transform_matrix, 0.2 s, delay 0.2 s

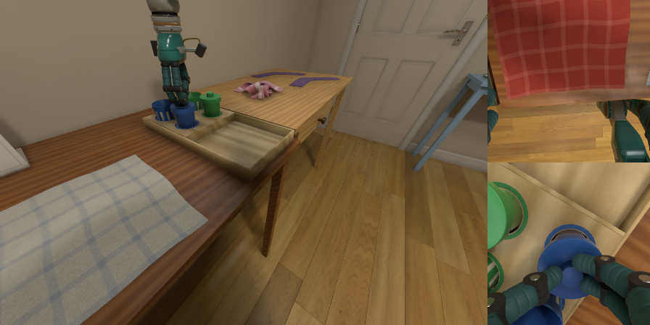R 627 -279 111, 1 1 -100, -64 76 0, 11, tips 0 -14 144, 12 11 145, -12 17 146. L 337 361 217, 0 0 -100, 0 -100 0, 126, tips 0 75 145, 12 -74 147, -12 -74 147. Base. Head -45 38. Camera 167 -61 260, 56 -56 -62, -71 -71 0
right matrix: -0.764 -0.645 0.012 0.627 -0.645 0.764 0.007 -0.279 -0.014 -0.002 -1.000 0.111; gripper: 0.011; thumb: 0.000 -0.014 0.144; index: 0.012 0.011 0.145; middle: -0.012 0.017 0.146
left matrix: 1.000 0.000 0.000 0.337 0.000 -1.000 -0.002 0.361 0.000 0.002 -1.000 0.217; gripper: 0.126; thumb: 0.000 0.075 0.145; index: 0.012 -0.074 0.147; middle: -0.012 -0.074 0.147
base: 0.000 0.000 0.000
head: -0.786 0.665

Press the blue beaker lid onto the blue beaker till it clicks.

right matrix: -0.764 -0.646 0.011 0.627 -0.646 0.764 0.005 -0.279 -0.011 -0.003 -1.000 0.128; gripper: 0.000; thumb: 0.000 -0.007 0.142; index: 0.012 0.010 0.145; middle: -0.012 0.008 0.144
left matrix: 1.000 0.000 0.002 0.337 0.000 -1.000 -0.002 0.361 0.002 0.002 -1.000 0.218
